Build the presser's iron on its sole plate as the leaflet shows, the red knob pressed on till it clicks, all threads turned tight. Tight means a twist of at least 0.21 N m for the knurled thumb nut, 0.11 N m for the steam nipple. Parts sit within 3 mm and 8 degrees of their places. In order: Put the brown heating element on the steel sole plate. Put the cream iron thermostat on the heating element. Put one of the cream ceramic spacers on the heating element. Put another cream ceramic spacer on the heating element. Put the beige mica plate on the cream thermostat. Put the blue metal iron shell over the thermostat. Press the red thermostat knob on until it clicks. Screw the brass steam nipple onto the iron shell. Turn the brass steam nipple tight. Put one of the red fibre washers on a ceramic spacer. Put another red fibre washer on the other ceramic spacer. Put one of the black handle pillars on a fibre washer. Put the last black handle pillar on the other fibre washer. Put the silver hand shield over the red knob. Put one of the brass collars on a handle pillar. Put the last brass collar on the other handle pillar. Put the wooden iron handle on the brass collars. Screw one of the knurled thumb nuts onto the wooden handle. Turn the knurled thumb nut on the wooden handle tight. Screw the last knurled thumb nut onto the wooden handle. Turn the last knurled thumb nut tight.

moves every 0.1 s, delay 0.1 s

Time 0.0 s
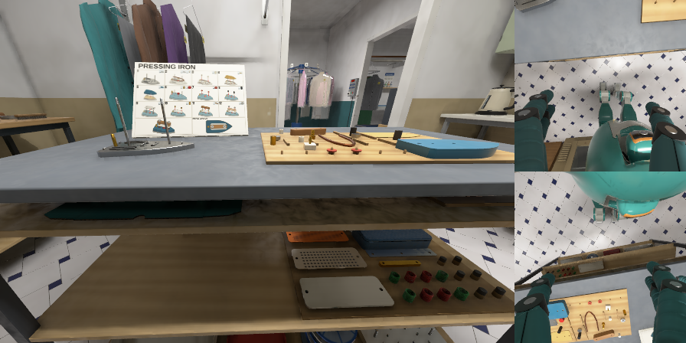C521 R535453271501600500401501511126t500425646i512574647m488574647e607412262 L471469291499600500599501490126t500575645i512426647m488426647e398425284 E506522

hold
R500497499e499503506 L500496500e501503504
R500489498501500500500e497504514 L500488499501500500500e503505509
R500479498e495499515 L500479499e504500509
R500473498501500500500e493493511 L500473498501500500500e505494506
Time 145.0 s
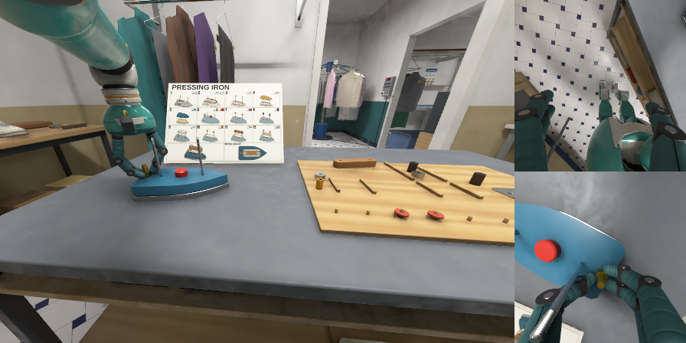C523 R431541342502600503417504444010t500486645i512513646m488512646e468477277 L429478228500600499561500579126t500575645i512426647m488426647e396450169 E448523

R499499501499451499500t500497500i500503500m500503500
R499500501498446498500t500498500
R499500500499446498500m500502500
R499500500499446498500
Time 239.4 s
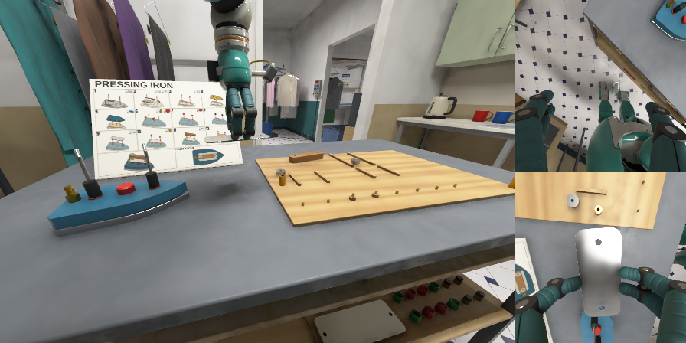C522 R488518340502600497533497406047t500468632i512532633m488532633e470459269 L432477233500600499562500579126t500575645i512426647m488426647e399448174 E448523

R449495487500498501500
R449497487
R448498487500499500500
R448499487499499500500
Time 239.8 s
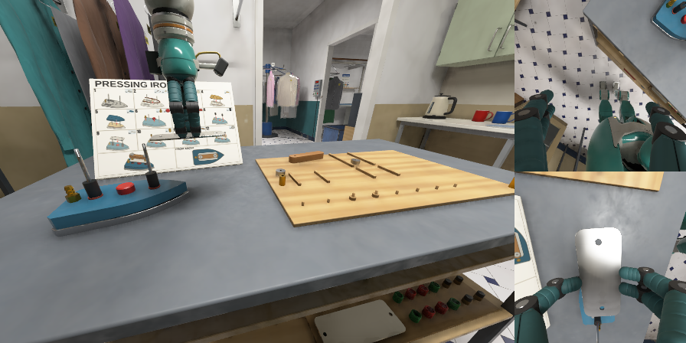C522 R463516334501600497535497406047t500468632i512532633m488532633e470461261 L432477233500600499562500579126t500575645i512426647m488426647e399448174 E448523

R449499487499498501500e500498500
R454500489e500497503
R462500491e500499505
R474504494e500502505
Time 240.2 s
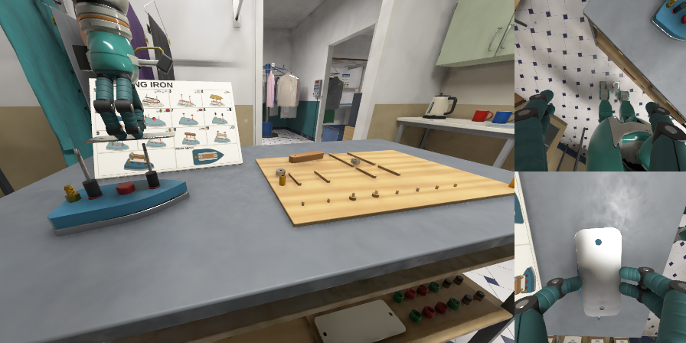C522 R444516329502600496536496407047t500468632i512532633m488532633e469460261 L432477233500600499562500579126t500575645i512426647m488426647e399448174 E448523

R484507497500499500500e500503503
R492505498
R498502499500500501500
R500499500
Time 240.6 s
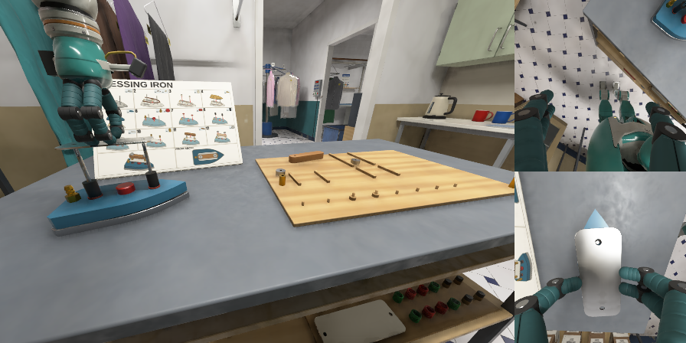C522 R436518327502600496537496407047t500468632i512532633m488532633e469461263 L432477233500600499561500579126t500575645i512426647m488426647e399448174 E448523

hold
hold
R500501500501500500500
R499502500
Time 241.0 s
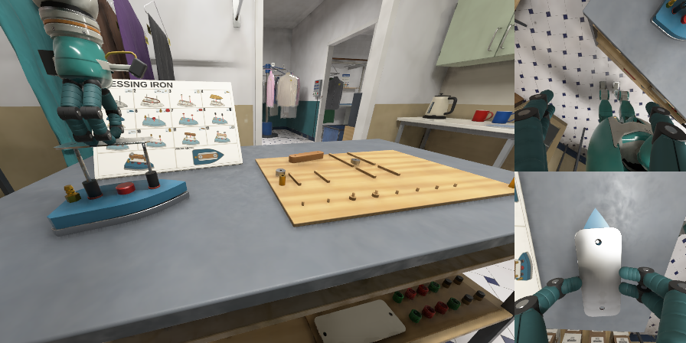C522 R436518327501600497537497407047t500468632i512532633m488532633e469461262 L432477233500600499562500579126t500575645i512426647m488426647e399448174 E448523

R499503500
R500504501
R500505501
R500504500
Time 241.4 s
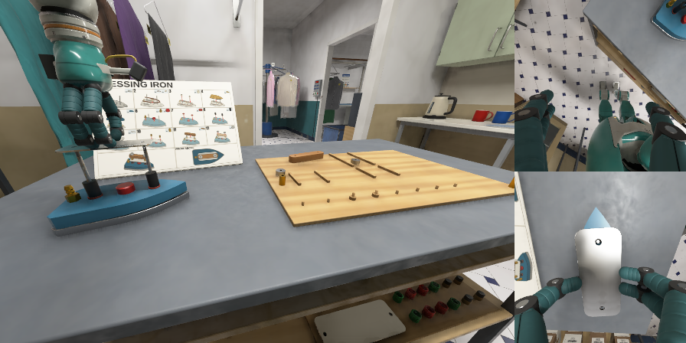C522 R436519327501600497537497407047t500468632i512532633m488532633e469462262 L432477233500600499561500579126t500575645i512426647m488426647e399448174 E448523

R500502500
hold
hold
R500506500
R500514500
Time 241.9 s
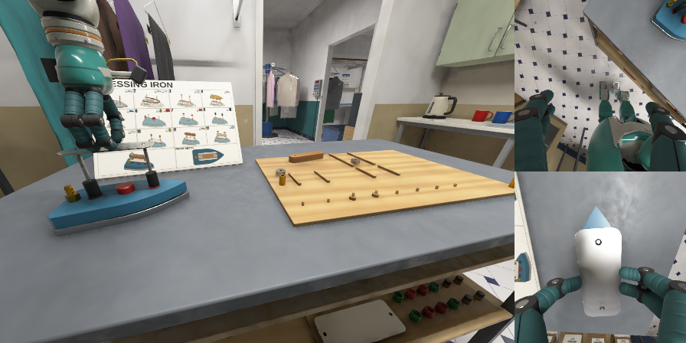C522 R436520327501600497537497407047t500468632i512532633m488532633e469462262 L432477233500600499562500579126t500575645i512426647m488426647e399448174 E448523

R500522499
R500525500
R500523500
R500516500501500500500
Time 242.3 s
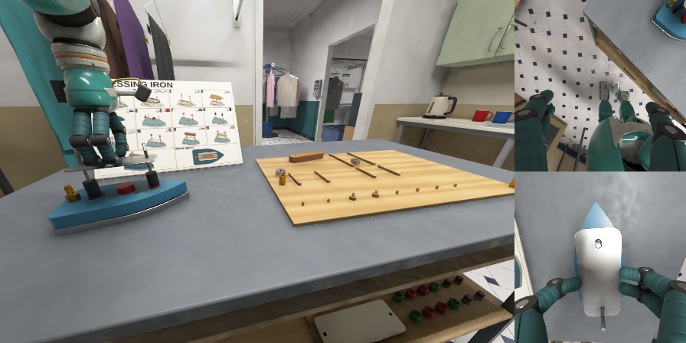C522 R436530327501600497537497407047t500468632i512532633m488532633e469468262 L432477233500600499562500579126t500575645i512426647m488426647e399448174 E448523

R500508500
hold
R500500500
hold
hold
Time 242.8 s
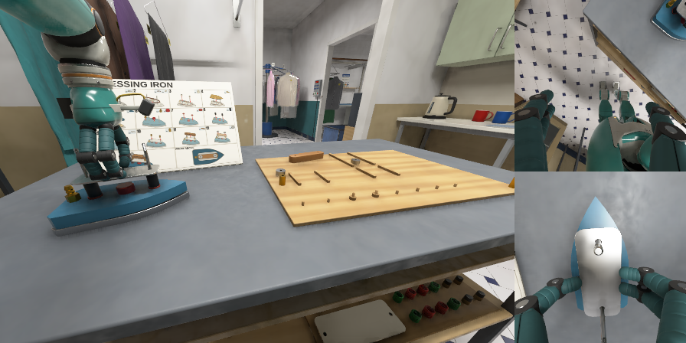C522 R436533327501600498537498407047t500468632i512532633m488532633e469469262 L432477233500600500562500579126t500575645i512426647m488426647e399448174 E448523

R500502500
R500504500
Rt500514494i500490498m500491498
hold
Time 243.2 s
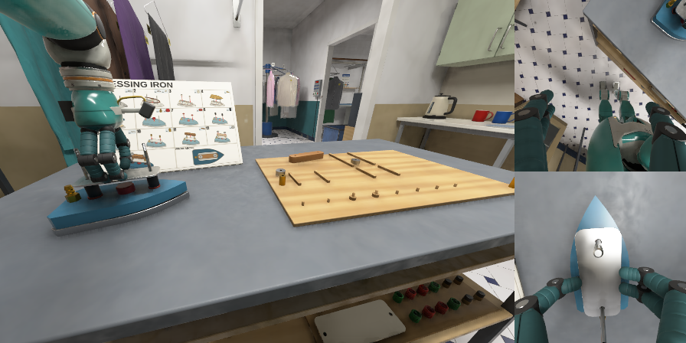C522 R436534327501600498537498407047t500468632i512532633m488532633e469470262 L432477233500600499562500579126t500575645i512426647m488426647e399448174 E448523

hold
Rt500506498i500495499m500495499
R500501500t500499500i500499499m500500499
Rt500499501i500501502m500501502
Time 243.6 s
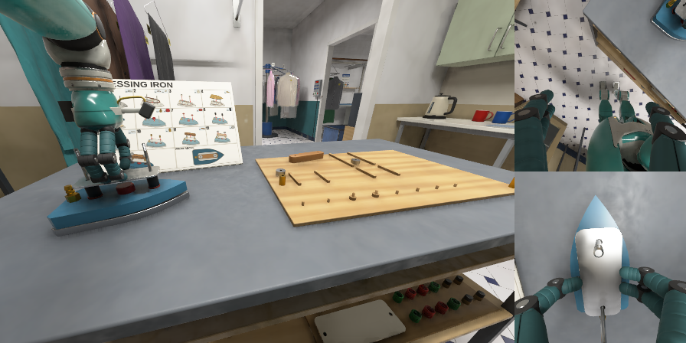C522 R436534327501600498537498407047t500468632i512532634m488532634e469469262 L432477233500600499562500579126t500575645i512426647m488426647e399448174 E448523

Rt500496504i500503504m500503504
Rt500495507i500505507m500505507
Rt500492508i500503506m500505507
Ri500505506m500505505
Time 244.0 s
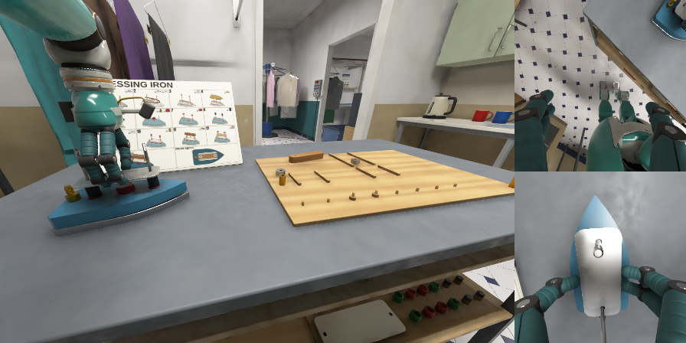C522 R436534327501600498537498407056t500463637i512537639m488537639e469470262 L432477233500600499562500579126t500575645i512426647m488426647e399448174 E448523

Rt500495503i500503503m500502502
Ri500502501m500501500
Rt500500499i500500499
hold
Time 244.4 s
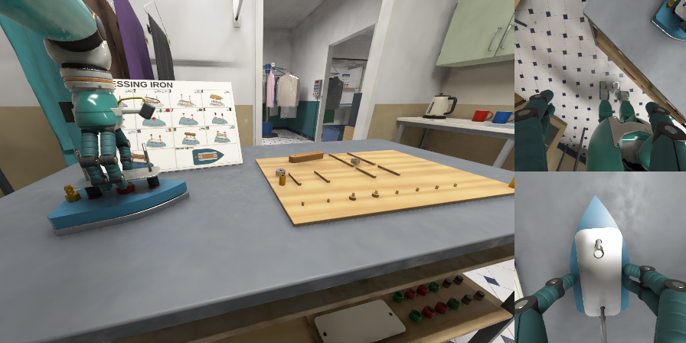C522 R436534327501600498537498407065t500457642i512540643m488540642e469470262 L432477233500600499562500579126t500575645i512426647m488426647e399448174 E448523

hold
hold
R500492500
R500485500
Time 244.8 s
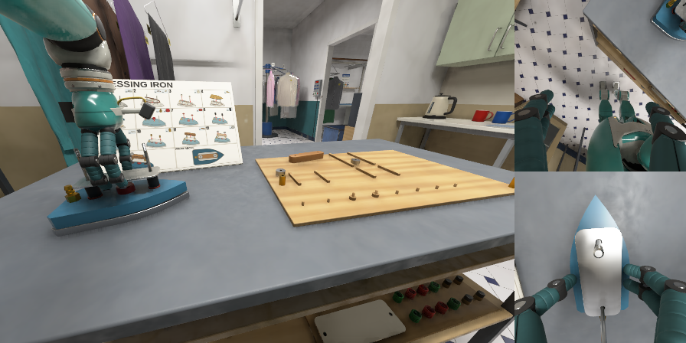C522 R436534327501600498537498407064t500459640i512540642m488540642e469470262 L432477233500600499562500579126t500575645i512426647m488426647e399448174 E448523

R500482500
R500484500
R500490500
hold
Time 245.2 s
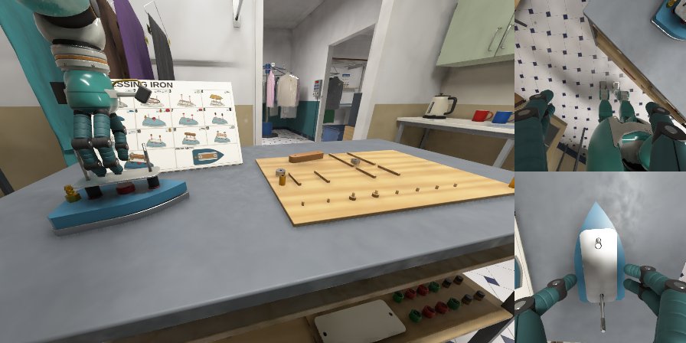C522 R436527327501600498537498407064t500459640i512540642m488540642e469466262 L432477233500600500562500579126t500575645i512426647m488426647e399448174 E448523

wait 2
Rt500495503i500505502m500505502
Rt500484506i500514505m500514505
Rt500475506i500522506m500522506
Rt500475503i500527503m500527503
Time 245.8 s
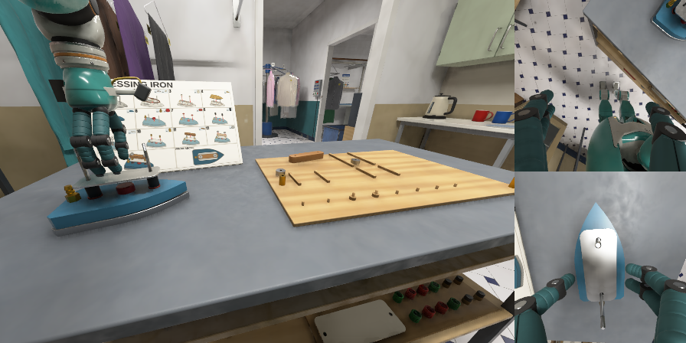C522 R436527327501600498537498407076t500452644i512546644m488546644e469466262 L432477233500600499562500579126t500575645i512426647m488426647e399448174 E448523

hold
Ri500511499m500511499
Rt500494498
Rt500497499
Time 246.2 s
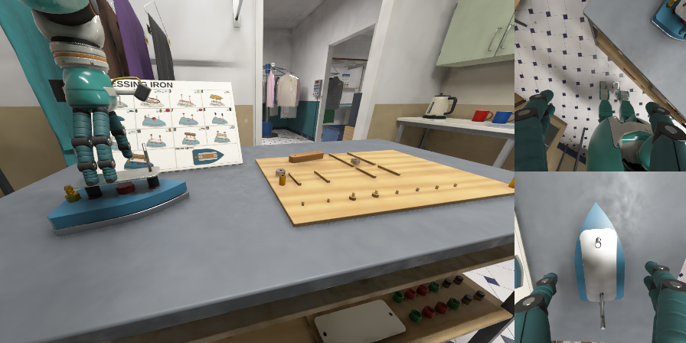C522 R436527327501600498537498407126t500428646i512573647m488574647e469466262 L432477233500600499562500579126t500575645i512426647m488426647e399448174 E448523

R501499500t500503500i500496500m500496500
R504493501t500512500i500488500m500488500
R508486502t500512500
R516476505t500509499i500490499m500490499
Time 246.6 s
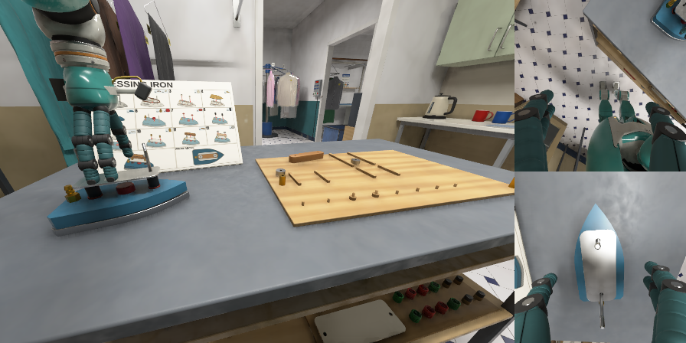C522 R436526327501600498537498407121t500431646i512568647m488569648e469466261 L432477233500600499562500579126t500575645i512426647m488426647e399448174 E448523

R524470507t500507499i500490499m500490499
R534474510t500505500i500489500m500490500e502482498
R543486512t500506500i500488500m500489500e502479499
R547499513t500506500i500488500m500488500e501486501
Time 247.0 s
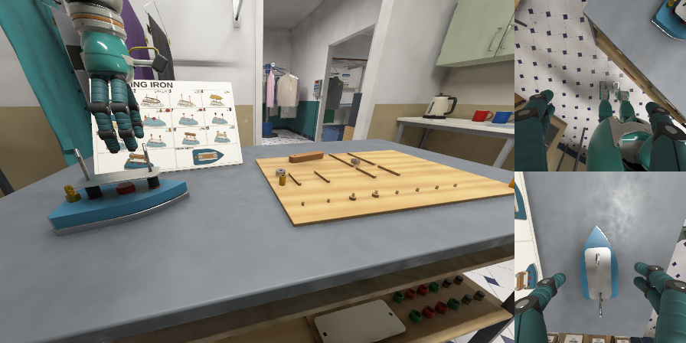C522 R446515330501600498537498407096t500442646i512555646m488555647e470460260 L432477233500600499561500579126t500575645i512426647m488426647e399448174 E448523

R548511512t500508500i500488500m500489500e500498504
R548514513t500508500i500488500m500488500
R548516513501499500500t500508500i500488500m500488500
R548519513t500508500i500488500m500488500
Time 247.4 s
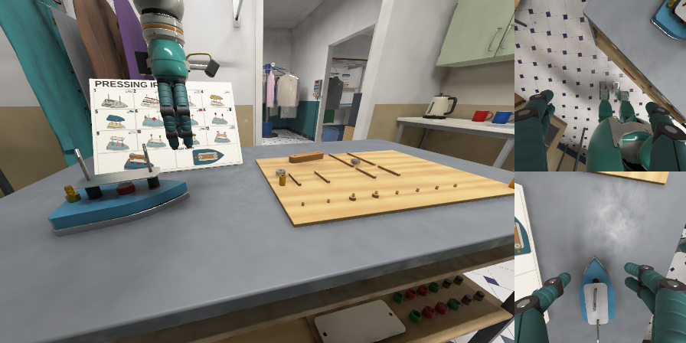C522 R467517336500600498537498407074t500450646i512540647m488542647e470457262 L432477233500600500562500579126t500575645i512426647m488426647e399448174 E448523

R547518513t500509500i500488500m500488500
R547518513t500509500i500488500m500488500
R547518512t500511500i500495500m500489500
R547518512501500500500t500512500i500495500m500494500e503504528
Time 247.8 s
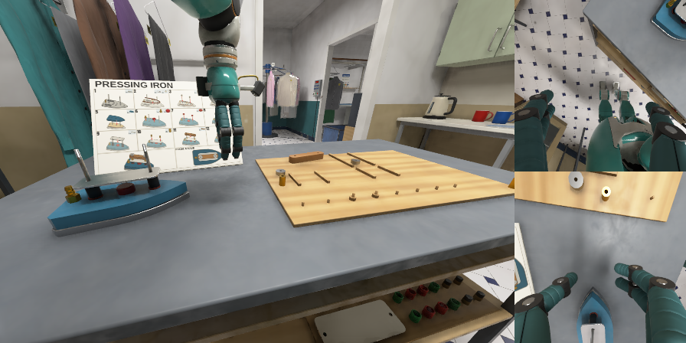C522 R488526341500600499538499407049t500460646i512526647m488527647e470460270 L432477233500600500562500579126t500575645i512426647m488426647e399448174 E448523

R547517512t500512500i500496500m500496500e504506530
R545516512t500512500e505513531
R540515511t500505499i500495499m500495499e506515530
R530512509t500503500i500499500m500499500e506510523
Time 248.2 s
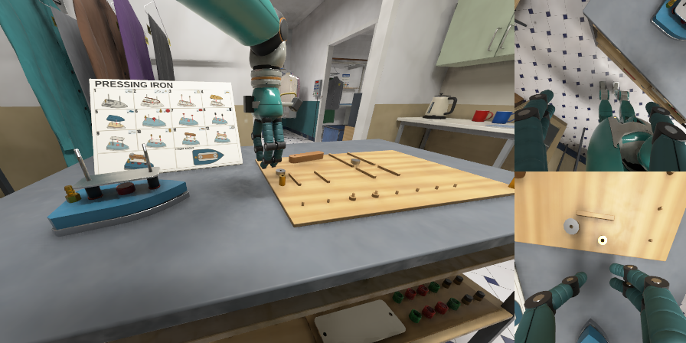C522 R508533346500600499538499407029t500474646i512521647m488521647e471463283 L432477233500600500561500579126t500575645i512426647m488426647e399448174 E448523

R520507506t500502500
R510503502
Rm500501500
R500500500t500501500
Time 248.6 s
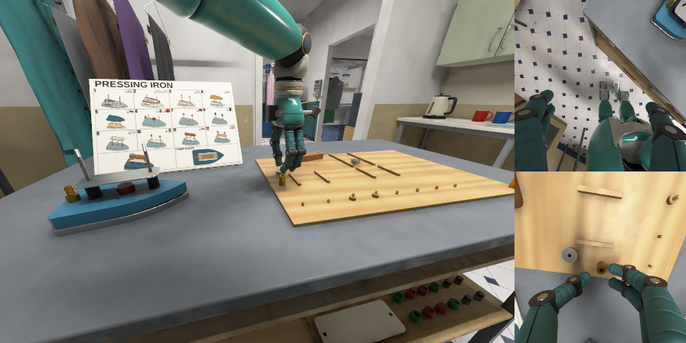C522 R518537349500600500538500407024t500478646i512519647m488519647e473466290 L432477233500600500562500579126t500575645i512426647m488426647e399448174 E448523

hold
hold
R499505500
R497510500500501500500
R497515500
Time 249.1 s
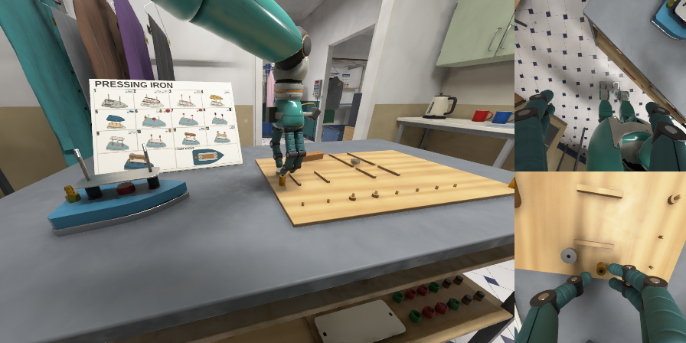C522 R518538349501600500538500407024t500479646i512519647m488520647e473467290 L432477233500600500562500579126t500575645i512426647m488426647e399448174 E448523

R498517500
R499516500
R500512500
R500507500
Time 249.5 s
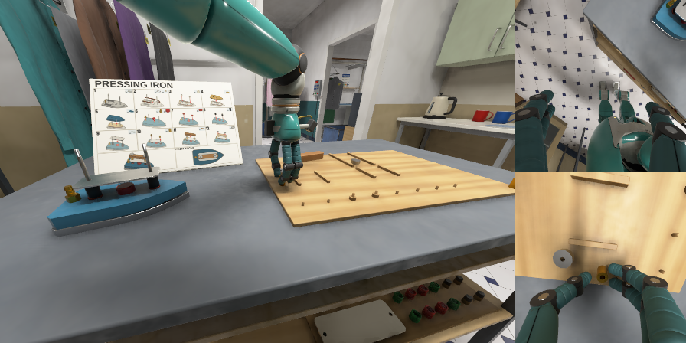C522 R517545349501600500537499407024t500479646i512519647m488520647e473471290 L432477233500600499562500579126t500575645i512426647m488426647e399448174 E448523

hold
hold
Rt500504500i500496500m500496500
Rt500505500i500495500m500495500
Rt500505500i500495500m500495500
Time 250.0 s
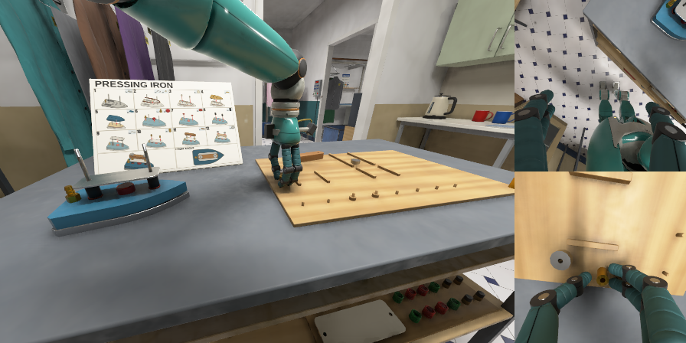C522 R517546349501600500537500407022t500480646i512519647m488519647e474472290 L432477233500600500562500579126t500575645i512426647m488426647e399448174 E448523

Rt500505500i500495500m500495500
Rt500505500i500495500m500495500
Rt500505500i500495500m500495500
Rt500505500i500495500m500495500
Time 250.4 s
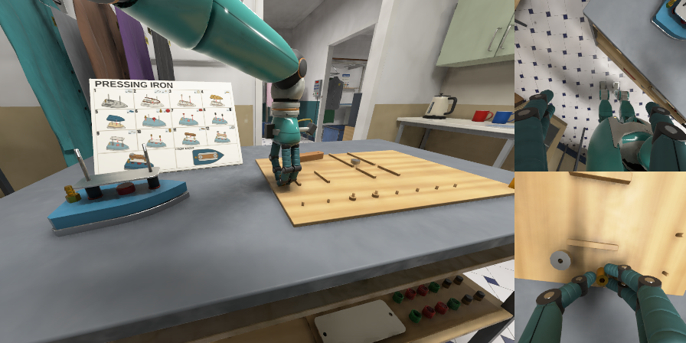C522 R517546349501600500537500407010t500486646i512513647m488513647e474472290 L432477233500600499562500579126t500575645i512426647m488426647e399448174 E448523

Rt500500499i500500499m500495500
Rt500499499i500500499m500497499
Rt500506498i500495498m500497498
Rt500511497i500492498m500496498
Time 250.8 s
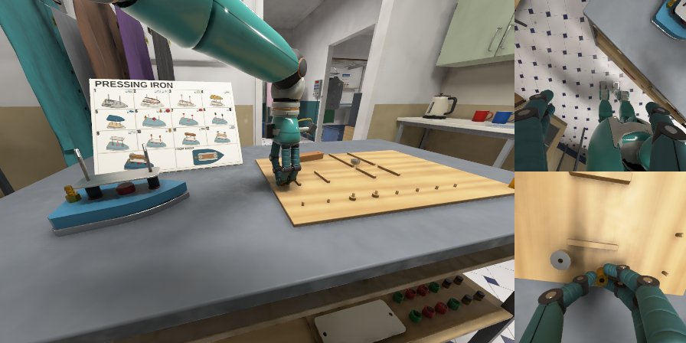C522 R517546349501600500537500407007t500486646i512512647m488509647e474472290 L432477233500600499562500579126t500575645i512426647m488426647e399448174 E448523

Rm500496498
R500500500500501500500m500495498
Ri500492497m500494498
hold
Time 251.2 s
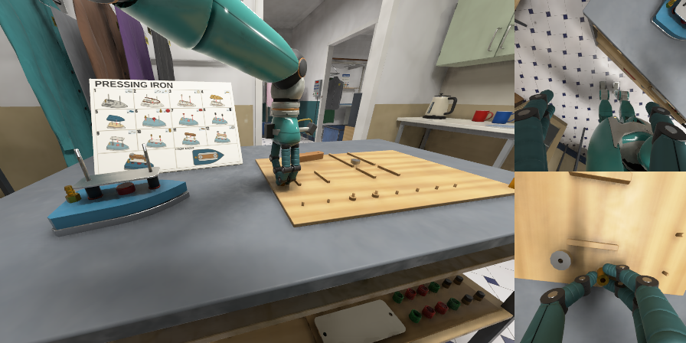C522 R517546349501600500536500407004t500489646i512512647m488509647e474472290 L432477233500600499562500579126t500575645i512426647m488426647e399448174 E448523

hold
Rt500504499i500496499m500497499
Rt500501500i500500501m500501500
Rt500499500i500502500m500502500
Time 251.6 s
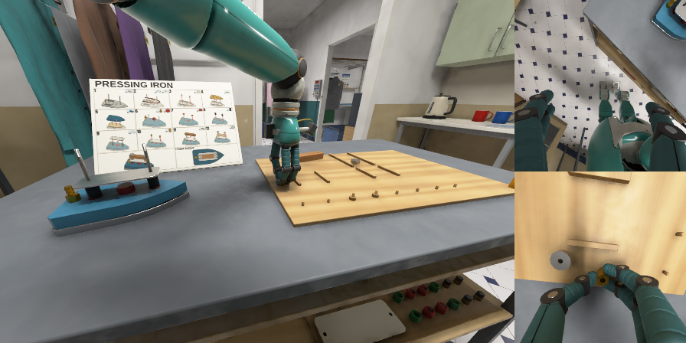C522 R517546349501600500536500407005t500488646i512512647m488509647e474472290 L432477233500600499562500579126t500575645i512426647m488426647e399448174 E448523

Rt500497500i500503500m500503500
Rt500496499i500504499m500504499
Rt500492499i500508499m500508499
Ri500506499m500508500
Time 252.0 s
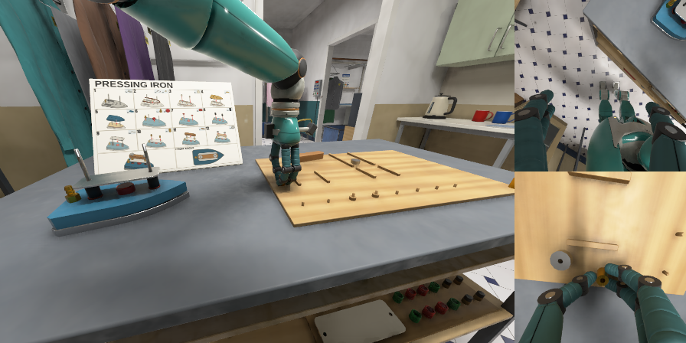C522 R517546349500600500536500407012t500485646i512515647m488513646e474472290 L432477233500600499562500579126t500575645i512426647m488426647e399448174 E448523

Ri500504500
hold
hold
R501495500
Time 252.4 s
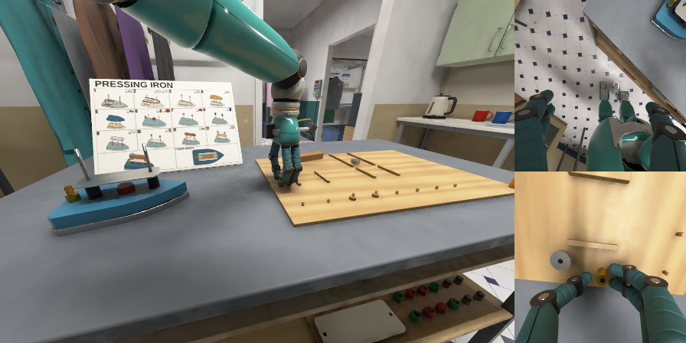C522 R517546349500600500536500407024t500479645i512520647m488520647e474472290 L432477233500600499562500579126t500575645i512426647m488426647e399448174 E448523

R502487500
R502480501
R502479501
R502484501
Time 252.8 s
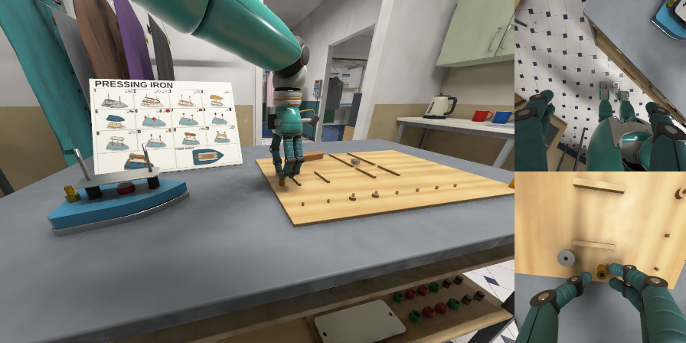C522 R518540349500600500536500407024t500479645i512520647m488520647e473469290 L432477233500600499562500579126t500575645i512426647m488426647e399448174 E448523

R501493500
hold
R500500500
hold
R499503500
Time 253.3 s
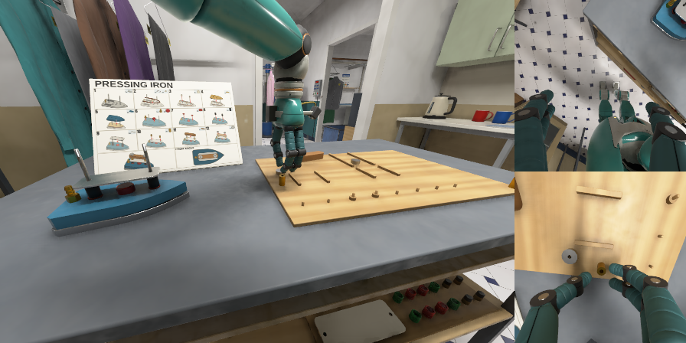C522 R518537349500600500536500407024t500479645i512520647m488520647e473467290 L432477233500600499561500579126t500575645i512426647m488426647e399448174 E448523

R498508500500499500500
R498513499
R498516499500499501500
R498516499
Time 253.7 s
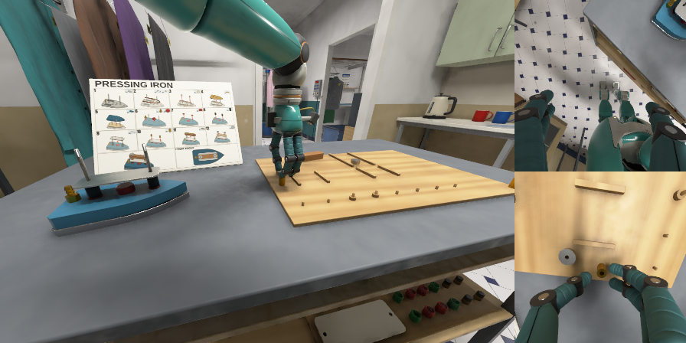C522 R517541349500600500537499407024t500479645i512520647m488520647e473469290 L432477233500600499562500579126t500575645i512426647m488426647e399448174 E448523

R499514500
R500510500e500503500
Re500499500
hold
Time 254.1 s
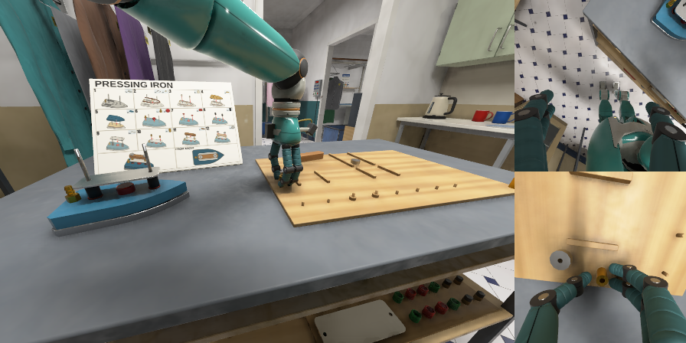C522 R517546349500600500537500407024t500479645i512520647m488520647e474472290 L432477233500600500562500579126t500575645i512426647m488426647e399448174 E448523

hold
Rt500505500i500494500m500495500
hold
Rt500505500i500494500m500495500
Rt500505500i500494500m500495500
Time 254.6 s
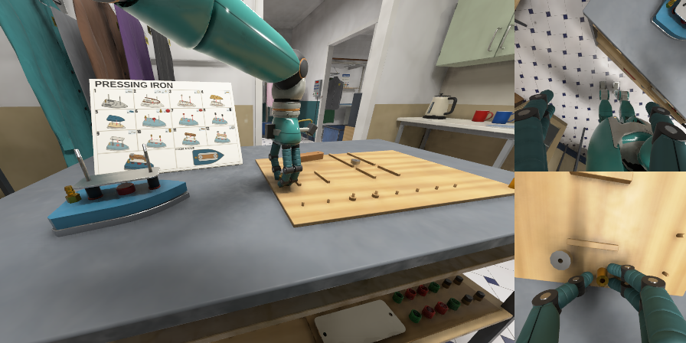C522 R517546349500600500537500407017t500482645i512517647m488517647e474472290 L432477233500600499561500579126t500575645i512426647m488426647e399448174 E448523

Rt500505500i500494500m500495500
Rt500505500i500494500m500495500
Rt500501500i500499500m500495500
Rm500495500
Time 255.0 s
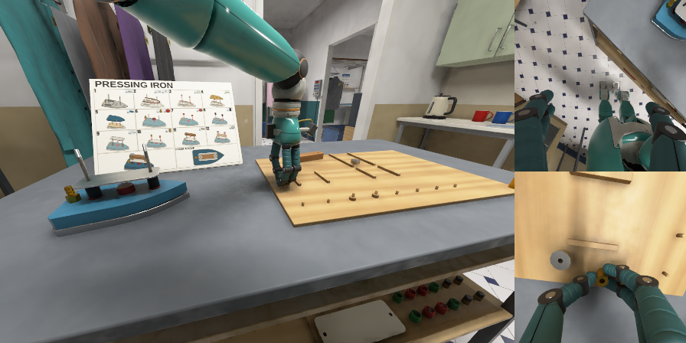C522 R517546349500600500537500407007t500487646i512511648m488511647e474472290 L432477233500600499562500579126t500575645i512426647m488426647e399448174 E448523

Rt500504498i500495498m500498499
Rt500508497i500492497m500497498
Rt500510496i500492497m500496497
hold
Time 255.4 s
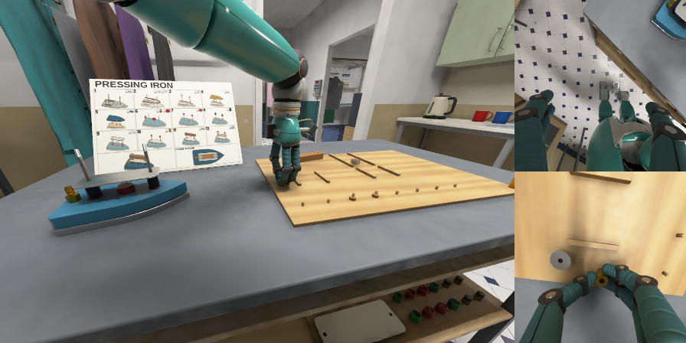C522 R517546349500600500537500407005t500488645i512510647m488510647e474472290 L432477233500600499562500579126t500575645i512426647m488426647e399448174 E448523

Rt500508497m500495498
hold
hold
R500492500
